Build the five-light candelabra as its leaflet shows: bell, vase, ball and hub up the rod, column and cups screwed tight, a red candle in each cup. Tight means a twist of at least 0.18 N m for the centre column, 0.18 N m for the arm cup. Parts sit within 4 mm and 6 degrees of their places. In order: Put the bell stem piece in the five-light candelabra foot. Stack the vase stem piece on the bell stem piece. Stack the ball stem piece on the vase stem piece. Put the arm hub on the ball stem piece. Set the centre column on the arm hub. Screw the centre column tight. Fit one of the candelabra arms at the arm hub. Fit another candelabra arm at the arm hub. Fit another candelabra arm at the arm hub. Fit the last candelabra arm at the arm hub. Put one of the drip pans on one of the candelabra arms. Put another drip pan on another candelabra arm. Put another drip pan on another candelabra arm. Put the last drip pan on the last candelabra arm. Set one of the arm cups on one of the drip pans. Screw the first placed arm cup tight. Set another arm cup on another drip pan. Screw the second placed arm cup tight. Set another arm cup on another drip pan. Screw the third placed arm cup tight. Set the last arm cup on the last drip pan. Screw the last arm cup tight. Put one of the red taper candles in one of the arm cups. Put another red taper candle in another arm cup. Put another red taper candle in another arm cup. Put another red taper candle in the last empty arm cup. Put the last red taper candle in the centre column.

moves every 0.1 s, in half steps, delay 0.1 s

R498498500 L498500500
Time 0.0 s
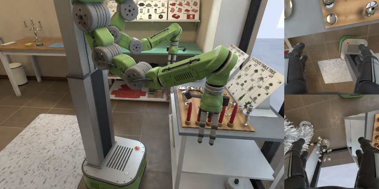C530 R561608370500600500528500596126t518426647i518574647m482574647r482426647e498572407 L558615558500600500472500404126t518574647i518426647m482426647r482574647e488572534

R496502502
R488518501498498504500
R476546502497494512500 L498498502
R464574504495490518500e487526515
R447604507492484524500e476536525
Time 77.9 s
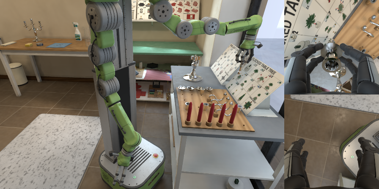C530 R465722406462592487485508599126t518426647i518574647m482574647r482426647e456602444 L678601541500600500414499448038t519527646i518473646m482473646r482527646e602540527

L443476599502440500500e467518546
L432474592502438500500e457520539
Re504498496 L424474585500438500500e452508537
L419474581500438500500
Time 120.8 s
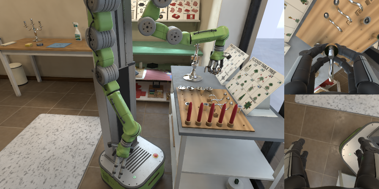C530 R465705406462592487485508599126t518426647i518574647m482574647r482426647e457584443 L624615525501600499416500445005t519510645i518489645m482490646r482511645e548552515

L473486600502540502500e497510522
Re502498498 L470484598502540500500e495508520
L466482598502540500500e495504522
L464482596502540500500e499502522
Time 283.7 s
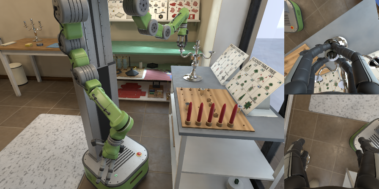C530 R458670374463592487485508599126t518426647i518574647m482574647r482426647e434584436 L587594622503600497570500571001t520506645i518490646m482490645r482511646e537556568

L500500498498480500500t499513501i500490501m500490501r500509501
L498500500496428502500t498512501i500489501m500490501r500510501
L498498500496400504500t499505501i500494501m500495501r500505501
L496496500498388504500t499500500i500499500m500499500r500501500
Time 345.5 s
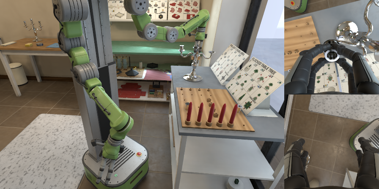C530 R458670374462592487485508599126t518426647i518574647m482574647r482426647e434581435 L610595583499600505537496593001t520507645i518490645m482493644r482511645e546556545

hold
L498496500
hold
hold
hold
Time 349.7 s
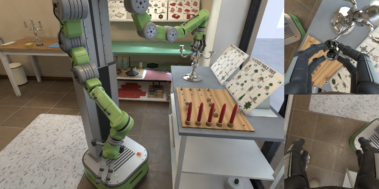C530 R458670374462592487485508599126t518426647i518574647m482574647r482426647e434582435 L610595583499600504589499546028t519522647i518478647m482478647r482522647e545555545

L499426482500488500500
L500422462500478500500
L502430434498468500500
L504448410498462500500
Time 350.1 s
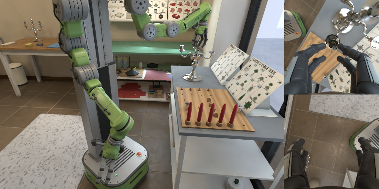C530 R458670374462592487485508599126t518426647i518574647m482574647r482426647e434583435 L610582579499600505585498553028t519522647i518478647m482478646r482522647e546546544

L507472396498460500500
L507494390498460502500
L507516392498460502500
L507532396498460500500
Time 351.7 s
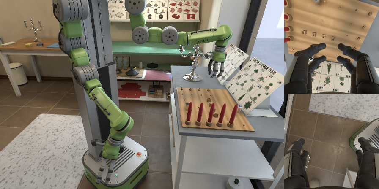C530 R458670374463592487485508599126t518426647i518574647m482574647r482426647e434583436 L617613501498600501487499599028t519522647i518478647m482478646r482522647e542552510

L507572420498460496500e518508465
Re502500498 L507572422498462498500e522512463
L508562434498468498500e520514467
Re500500498 L507546450500474496500e516518475
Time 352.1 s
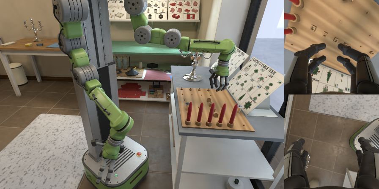C530 R458670374463592487485508599126t518426647i518574647m482574647r482426647e434584436 L619629485498600500460499592028t519522647i518478647m482478646r482522647e546555503

L502526472
L499504490498496498500
hold
L498498502
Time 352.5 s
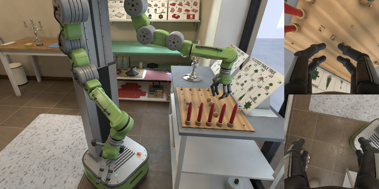C530 R458670374463592487485508599126t518426647i518574647m482574647r482426647e434584436 L620636478500600501449499586028t519522647i518478647m482478646r482522647e548557500

hold
hold
hold
hold
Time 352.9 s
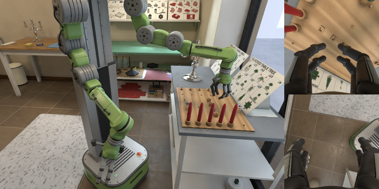C530 R458670374463592487485508599126t518426647i518574647m482574647r482426647e434584436 L620636478500600500449500586028t519522647i518478647m482478646r482522647e548557500

L498498502
hold
hold
hold
B503502500
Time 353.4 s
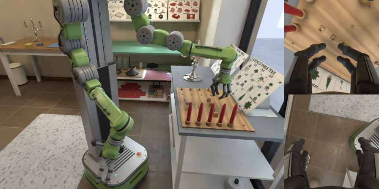C530 R458670374463592487485508599126t518426647i518574647m482574647r482426647e434584436 L620636478500600500449500586028t519522647i518478647m482478646r482522647e548557500

B513508500
B526517500
B537525500
B544530499
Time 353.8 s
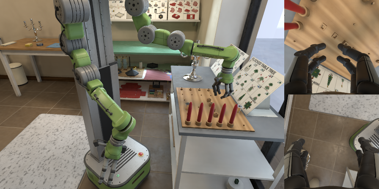C530 R462670373463592487485508599126t518426647i518574647m482574647r482426647e440584435 L625634477501600500449501586028t519522647i518478647m482478646r482522647e554557499

B547532499
B543529500
B534523500
B522514500
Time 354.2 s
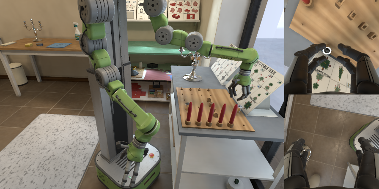C530 R487670371462592487485508599126t518426647i518574647m482574647r482426647e462584432 L650637474499600500449500586028t519522647i518478647m482478646r482522647e576557496

hold
hold
L490492501
hold
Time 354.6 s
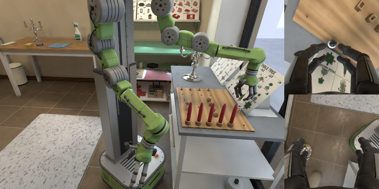C530 R492670370462592487485508599126t518426647i518574647m482574647r482426647e468584432 L655636474500600500449500586028t519522647i518478647m482478646r482522647e582557496

hold
hold
hold
hold
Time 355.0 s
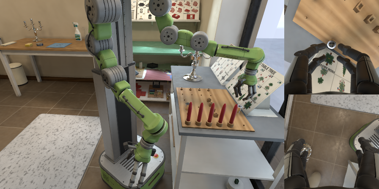C530 R492670370462592487485508599126t518426647i518574647m482574647r482426647e468584432 L655636474500600500449500586028t519522647i518478647m482478646r482522647e583557496

hold
hold
hold
R500506500e502508498 L500506500e502506498
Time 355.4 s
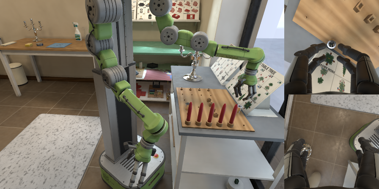C530 R492670370463592487485508599126t518426647i518574647m482574647r482426647e468584432 L655636474500600500449500586028t519522647i518478647m482478646r482522647e582557496

R500522500e502522498 L500522500e502520498
R500536500e502536498 L498536500e502536498
R498540500e500542500 L498538500e500542500
R498532500e500536500 L496532502e500536500
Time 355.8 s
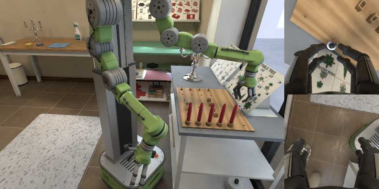C530 R492675370462592487485508599126t518426647i518574647m482574647r482426647e468588432 L655640474500600500449500586028t519522647i518478647m482478646r482522647e583561496

R498518502e500522500 L496518502e502520500
hold
hold
hold
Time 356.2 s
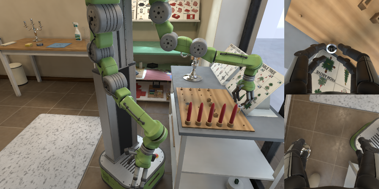C530 R492679370463592487485508599126t518426647i518574647m482574647r482426647e468593432 L655645474500600500449500586028t519522647i518478647m482478646r482522647e582566496

R498502500
hold
R498500500 L500512502
L502530504t500499500i500502500m500501500r500499500
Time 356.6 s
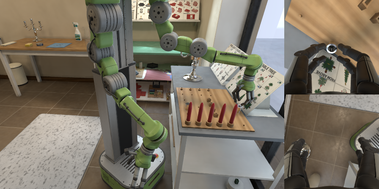C530 R492679370462592487485508599126t518426647i518574647m482574647r482426647e468593432 L655645474500600500449500586028t519522647i518478647m482478646r482522647e582566496

L502544504t500495500i500505500m500505500r500495500
L502548502500498498500i500505500
L500536502t500495500i500505500m500505500r500495500
L498516502t500495500i500506500m500505500r500495500
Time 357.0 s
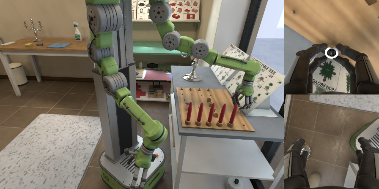C530 R492679370463592487485508599126t518426647i518574647m482574647r482426647e468593432 L655654474500600500449500586019t519518647i518482647m482482646r482518647e585568495

Lt500495500i500505500m500505500r500495500
Lt500495500i500506500m500505500r500495500
Lt500499500i500503500m500502500r500495500
Lt500498499i500503499r500498499
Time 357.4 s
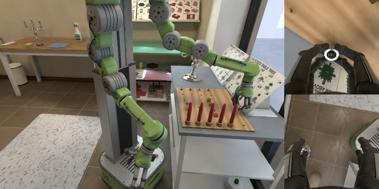C530 R492679370463592487485508599126t518426647i518574647m482574647r482426647e468593432 L655655474500600500449500586011t519513647i518486647m482486647r482514647e585569495

Lt500493497i500510495m500510496r500491496
Lt500488495i500517492m500517493r500484493
L498498500t500486494i500520490m500521490r500480491
Li500517492m500517492r500482492
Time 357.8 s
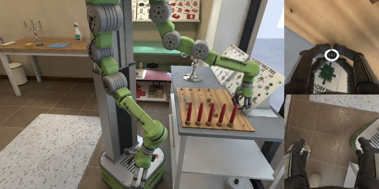C530 R492679370462592487485508599126t518426647i518574647m482574647r482426647e468593432 L656655474500600500449500586004t519510646i518490645m482489646r482511646e585569495

Lt499493497i500512495m500511495r500488495
L498480500500496500500
L498456502500490500500
L497436508500472500500
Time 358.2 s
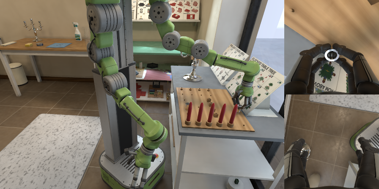C530 R492679370462592487485508599126t518426647i518574647m482574647r482426647e468593432 L656653474500600500447500585003t519509646i518490645m482490645r482511646e585568495

L495430518500448502500t499492497i500513495m500512495r500486494e487490511
L494430526500432502500t499491496i500515494m500514494r500484493e487494513
Re502500498 L494432534500428502500t499489495i500517492m500516492r500482491e489482515
L493434540500428500500
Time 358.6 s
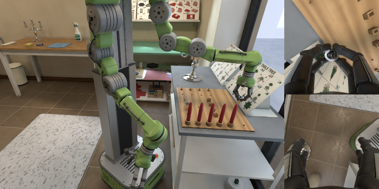C530 R492679370462592487485508599126t518426647i518574647m482574647r482426647e468593432 L655639478500600500419500559003t519509646i518491646m482490645r482511646e581566498

L493440546500428502500
L493442550500428502500e493484522
Re500504500 L493442552500428502500e493486522
L492446556500428502500
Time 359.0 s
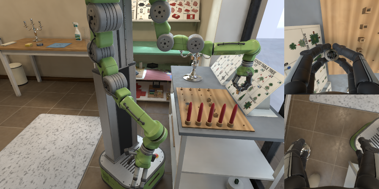C530 R492679370462592487485508599126t518426647i518574647m482574647r482426647e468593432 L654627487500600500401500512002t519509646i518491645m482490645r482511645e579562502

L492448558500428502500
L492454560502430502500e495484522
L492454560502430500500e497486522
Re502498498 L492454560500428500500e497484522
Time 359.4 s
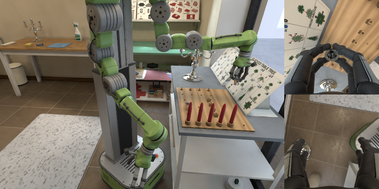C530 R492679370463592487485508599126t518426647i518574647m482574647r482426647e468594432 L653617499500600500408500461002t519509646i518491645m482490645r482511645e576558507

L492454560500428500500e498484524
Re500504500 L492458562500428502500e501482522
L492456564500430502500e500484524
Re500504500 L492456562500430500500e500480524
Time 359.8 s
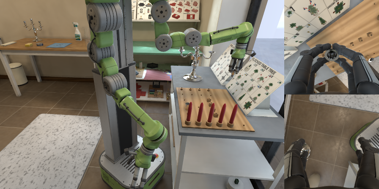C530 R492679370462592487485508599126t518426647i518574647m482574647r482426647e468594432 L652607512500600499439499420002t519509646i518491645m482490645r482511645e575555512

L492456562502428500500e503482522
Re500502500 L492456562502428500500e505480522
L492458562500430500500e506482524
L492458564500430500500e506482526
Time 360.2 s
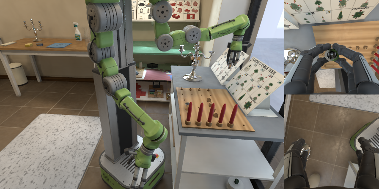C530 R492679370462592487485508599126t518426647i518574647m482574647r482426647e468594432 L651599525500600500487500401002t519509646i518491645m482490645r482511645e575551517

Re502500498 L492460564500428500500e508482527
L492458564500428500500
L490460563500430502500e506474526
Re500504500 L492462556500438500500e508478525
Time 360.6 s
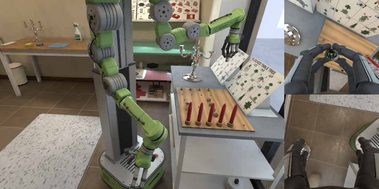C530 R492679370462592487485508599126t518426647i518574647m482574647r482426647e468594432 L650591539500600499537499407002t519509646i518491645m482490645r482511645e576547522

Re500506500 L493470546502448500500e507480518
L494480528502468500500
L495490512502486500500
Lt499492496i500513494m500512495r500486494
